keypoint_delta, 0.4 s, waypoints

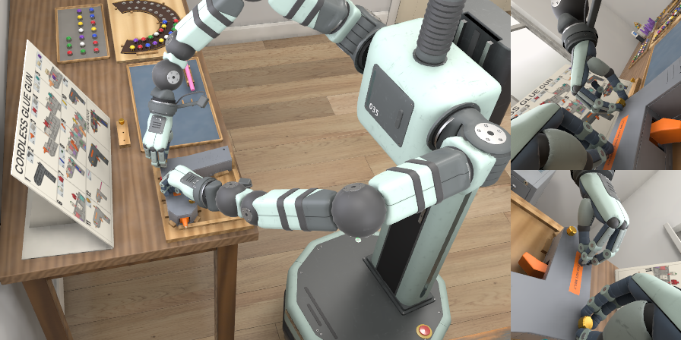R -170 1031 983, 0 100 0, -25 0 -97, 7, tips 11 27 103, 19 47 104, 5 45 104, -8 34 52. L -136 1034 901, -42 86 30, 69 51 -51, 0, tips 11 -40 102, 18 -41 105, 3 -42 105, -11 -42 102. Base. Camera 1096, 3 73 68, 100 -4 0

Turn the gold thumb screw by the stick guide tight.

R501502498512499482489500519t503508498i499496499m499495498r500501497 L497510499509506496503502501t503499499i500505498m500503499r500501500 B500500500
